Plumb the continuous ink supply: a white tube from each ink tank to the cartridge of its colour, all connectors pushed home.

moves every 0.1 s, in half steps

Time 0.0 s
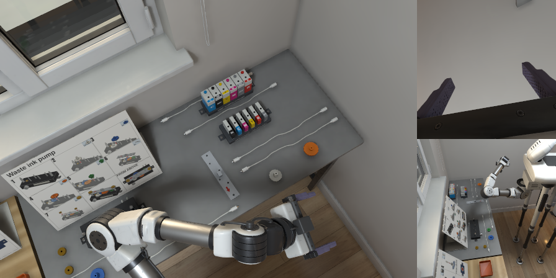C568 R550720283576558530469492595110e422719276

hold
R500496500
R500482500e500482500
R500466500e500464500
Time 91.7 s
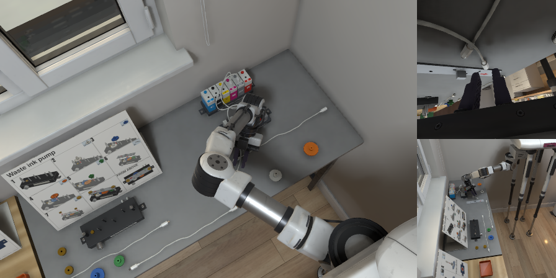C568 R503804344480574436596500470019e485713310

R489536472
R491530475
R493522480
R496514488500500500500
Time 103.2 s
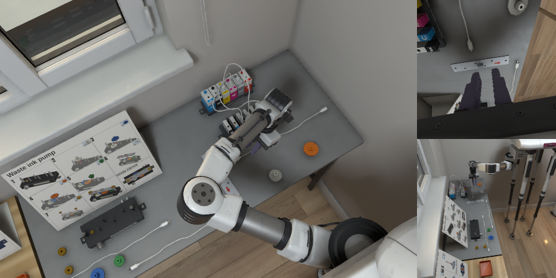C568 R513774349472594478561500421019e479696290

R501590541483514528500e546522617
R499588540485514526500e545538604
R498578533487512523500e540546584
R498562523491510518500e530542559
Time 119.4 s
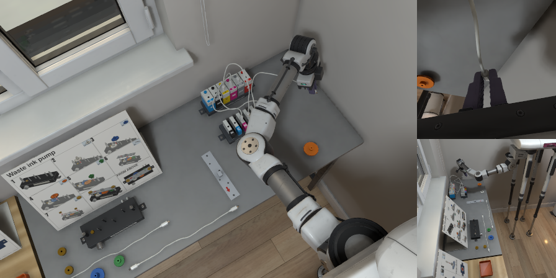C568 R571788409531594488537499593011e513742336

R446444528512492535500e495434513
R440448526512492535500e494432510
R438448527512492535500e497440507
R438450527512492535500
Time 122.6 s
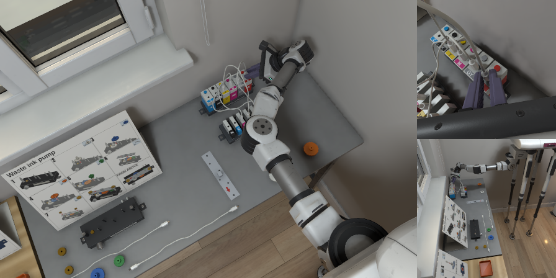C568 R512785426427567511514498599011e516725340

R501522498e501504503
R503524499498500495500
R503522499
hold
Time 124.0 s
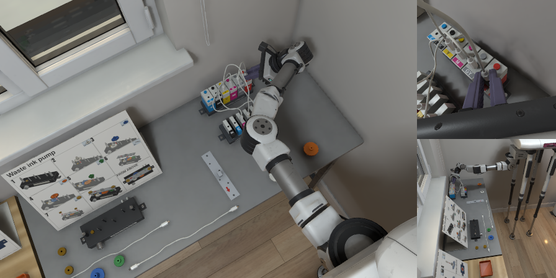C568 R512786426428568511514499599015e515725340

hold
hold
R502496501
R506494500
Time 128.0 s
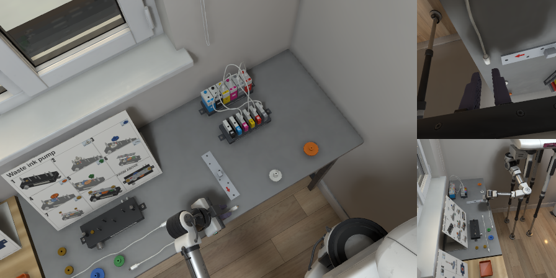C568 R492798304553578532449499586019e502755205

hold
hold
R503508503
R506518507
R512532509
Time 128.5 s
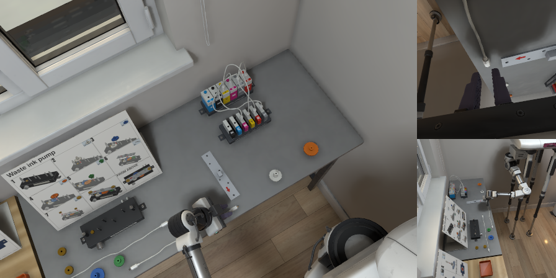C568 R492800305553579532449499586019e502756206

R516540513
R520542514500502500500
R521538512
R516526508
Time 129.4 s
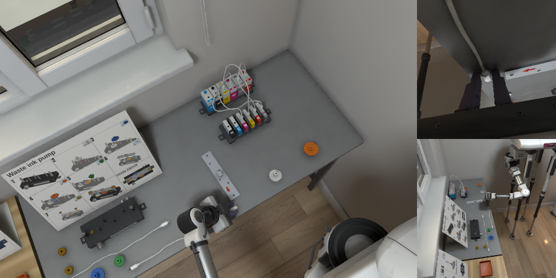C568 R497810309553579531450499587019e504761208

hold
hold
hold
hold
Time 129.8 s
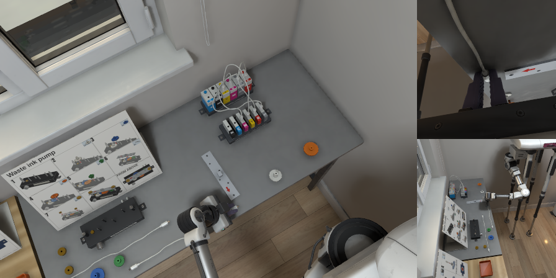C568 R497810309553579531450499587011e504761208

hold
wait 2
R500496500499502502500
R499490502498506506500
R498476506494512510500
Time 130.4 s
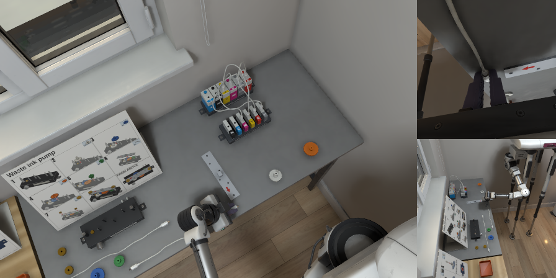C568 R497809309552580530452499588011e503761208

R497464512492518516500
R496456522491524522500
R492454531490528526500e439444547
R492454538492528527500e439444556
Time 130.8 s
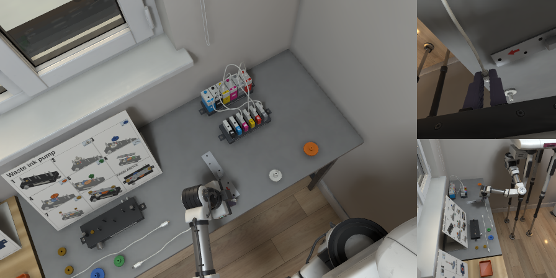C568 R496799314542590514469500595011e492751216

R491456539493526528500e446448561
R493456540496526526500e452450561
R493456540496528526500
R494460543497528529500
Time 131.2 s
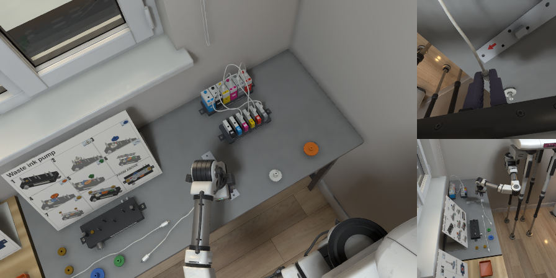C568 R494790323524597504489499599011e481740228

R494462543497528529500
R493468545500526528500
R492472548502526527500
R493478551504528527500
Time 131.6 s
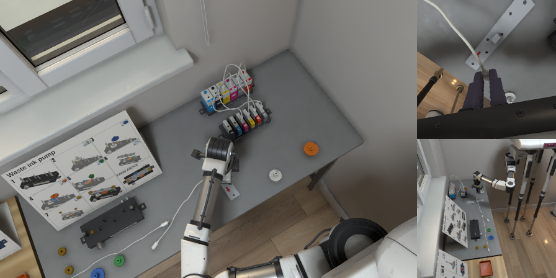C568 R493784332504600501509499600011e475731241

R492482553504528527500
R492482553506528528500e488462551
R492482553508528529500
R493482551509528527500
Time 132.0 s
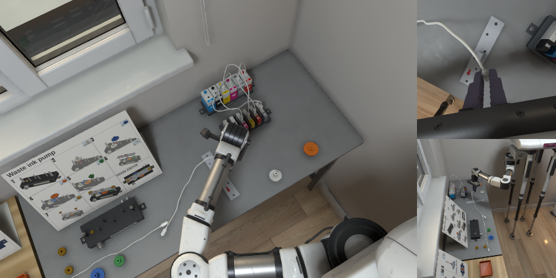C568 R491781342486599505528499596011e472724253

R495484552509526525500
R495484552511526526500
R495486550513528527500
R498490549516528526500
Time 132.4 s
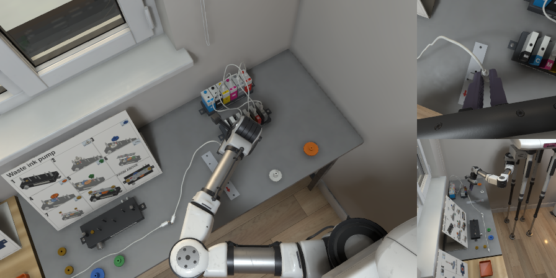C568 R490777354468593519549499587011e472721260

R501498548516528524500
R504506549517528522500e500496517
R509510549517528522500
R510512547519528523500
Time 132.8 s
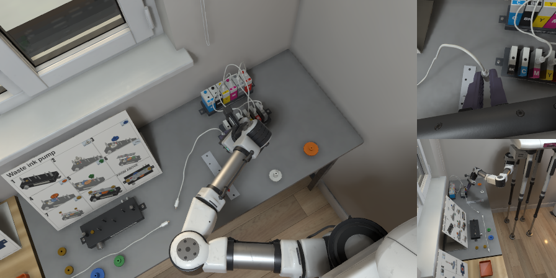C568 R491778365459583537566499575011e472720264

R510514547520526521500
R510516547521526519500
R510516545521528517500
R508518544521528517500
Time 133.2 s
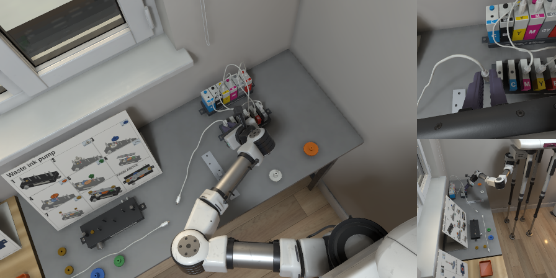C568 R493781375458570557579498561011e472725265

R506520539520524514500e502528494
R505520532517518511500
R502520522512512507500
R499516513507508503500
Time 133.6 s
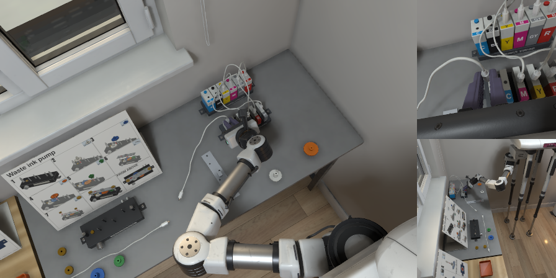C568 R494785380460561569586499551011e472731264

R500512504
R500506500500500500500
R500502500
hold
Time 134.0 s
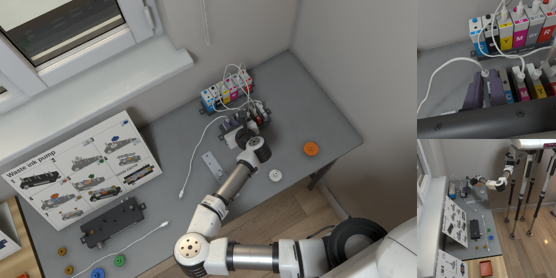C568 R494787381461560570587498550011e473733264

hold
hold
hold
hold
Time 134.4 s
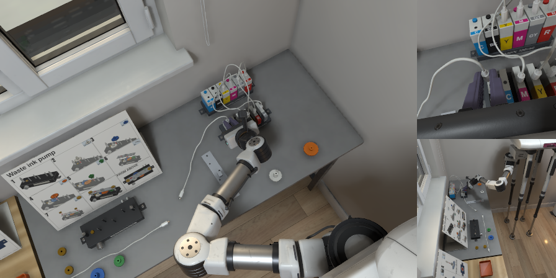C568 R494787381461560570586498550011e473732264

hold
hold
hold
hold
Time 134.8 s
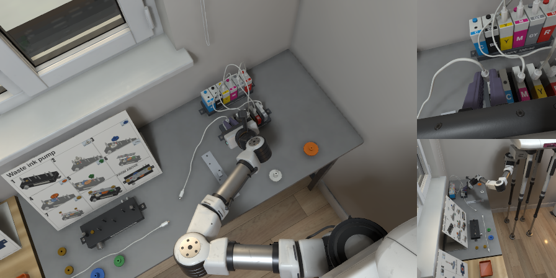C568 R494787381461560570586498550011e473732264

hold
hold
hold
hold
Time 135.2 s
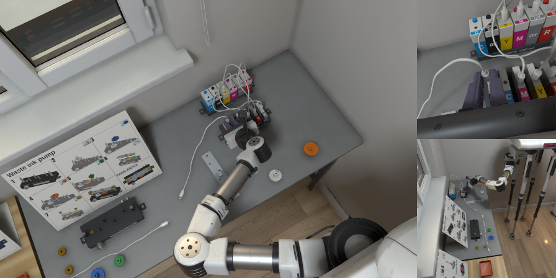C568 R494787381461560570586498550011e473732264

hold
hold
hold
hold
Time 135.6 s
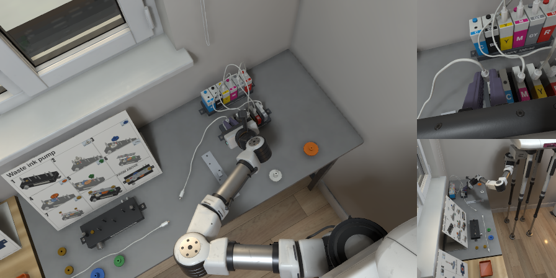C568 R494787381461560570586498550011e473732264

hold
R500502500
R502514501
R502526501
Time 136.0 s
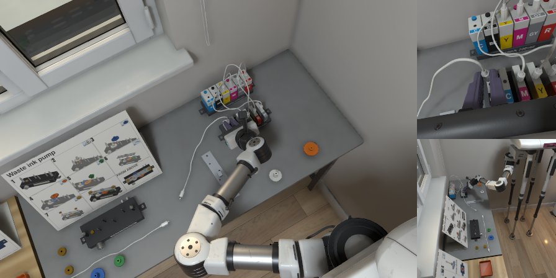C568 R494788381461560570586498550011e473733264

R502526501
R501522498e501506503
R501516498e501502503
R500514500498500499500e501504503
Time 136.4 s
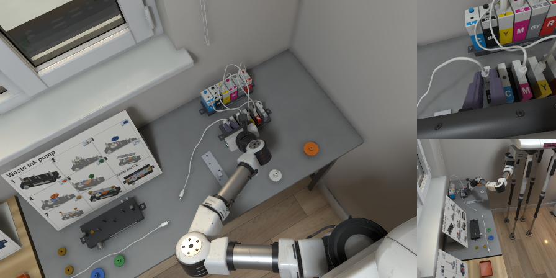C568 R494793381460560570586498550011e473736264

R500516500
R500520500
R501522498496500499500
R501526498
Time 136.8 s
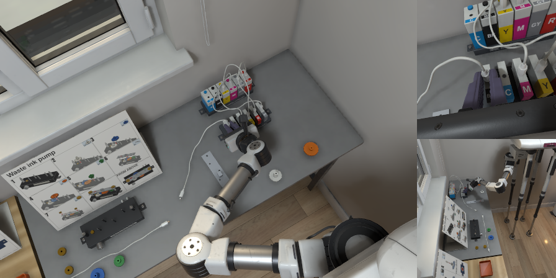C568 R494795381460560570586499550011e473738264

hold
hold
R500508500497500497500
R500502500498500499500
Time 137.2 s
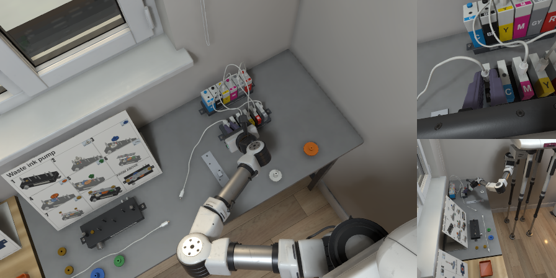C568 R494795381460560570586498550011e474738264

hold
hold
R500502500500500500510
R500502500500500500508
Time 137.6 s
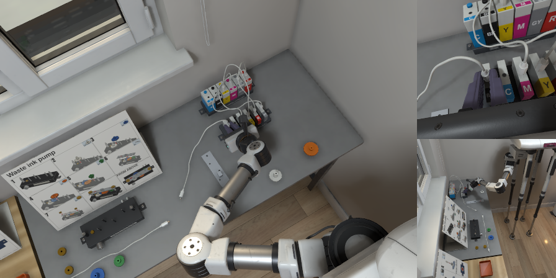C568 R494795381460559570586499550011e474738264

hold
hold
hold
hold
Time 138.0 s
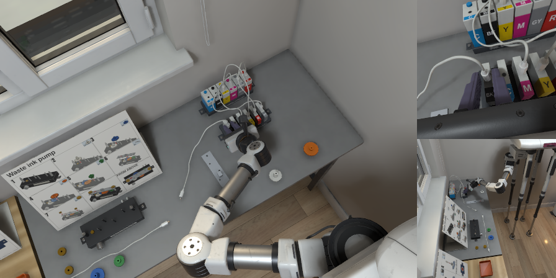C568 R494796381460560570586499550019e474738264

R500498500
R501494496
R506492491
R509484482498500499500
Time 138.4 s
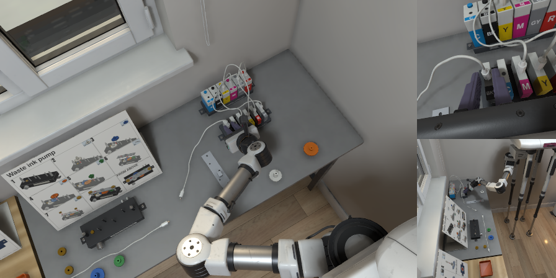C568 R495794380460560570586499550019e474738263

R513476473496502499500e495476481
R514472465493504495500e492456476
R512472459488506493500
R508474458478510489500
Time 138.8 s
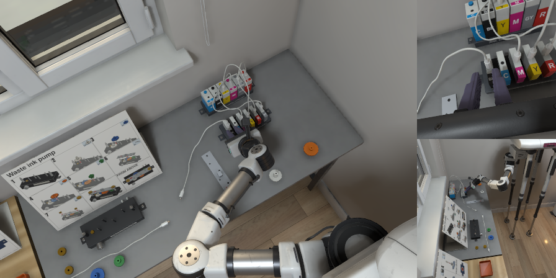C568 R498789373464564568588499548019e472730259

R502478458473514487500
R495482457469516486500
R488486459467518485500e509392488
R479490462466518487500e514396497
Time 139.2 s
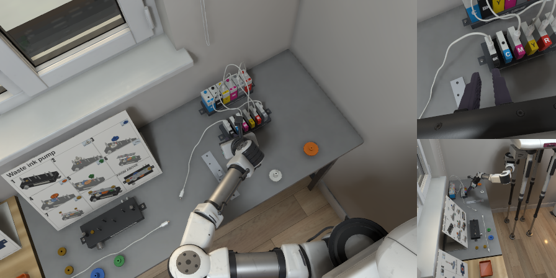C568 R497785363480582553593499536019e473710254

R469494464466516487500e516410498
R464498466466516489500e514434503
R461498468465516491500
R461500468465516491500
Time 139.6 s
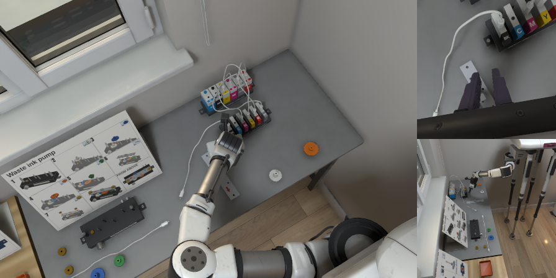C568 R489784356492594533597500525019e475695255

R462500466465516491500
R464500466464518492500
R464500466464518494500
R464500466465516495500
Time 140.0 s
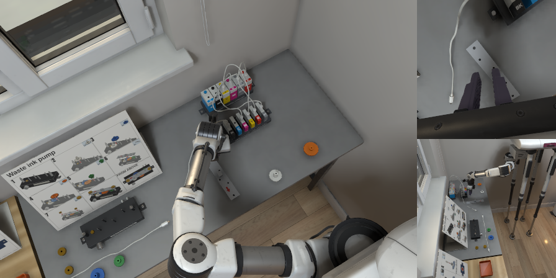C568 R481784349500600509599499512019e476694258

R461500468465516497500e501494535
R461500468464516499500e502494544
R462502470463516501500e503498548
R462508472465516501500e502506550
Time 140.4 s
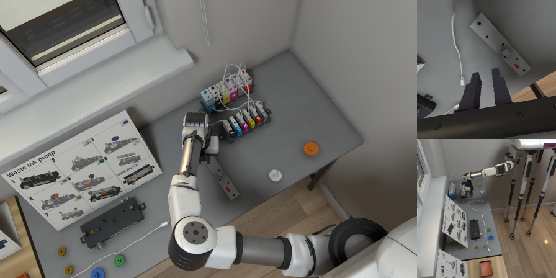C568 R474785343501599486600499502019e476693267

R460514476465516501500e502512555
R463522479464516503500e502520561
R463528484464516505500e504524566
R463530485465518506500e506528567
